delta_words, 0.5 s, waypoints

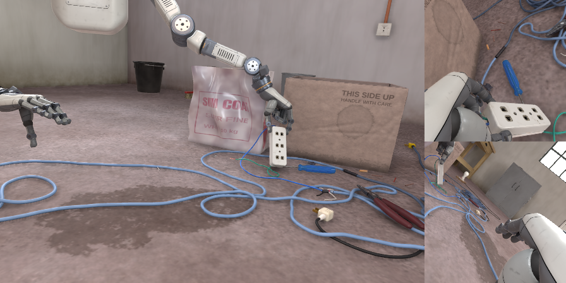R -407 208 749, 58 80 -15, 80 -60 -9, 96, tips 15 -12 123, 21 106 124, 4 106 125, -13 107 122, -28 104 102. L 228 208 958, -6 98 -21, -100 -6 -3, 23, tips 17 -25 124, 13 -81 125, 6 -45 63, -10 -43 56, -22 -42 51. Camera 329, 2 26 96, 100 -7 0

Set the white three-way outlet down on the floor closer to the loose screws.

R right 0t500500500r500500500 L right 1 up 15 away 2 cw 2 close 15t502464485i506538489m500500500r500500500l500500500
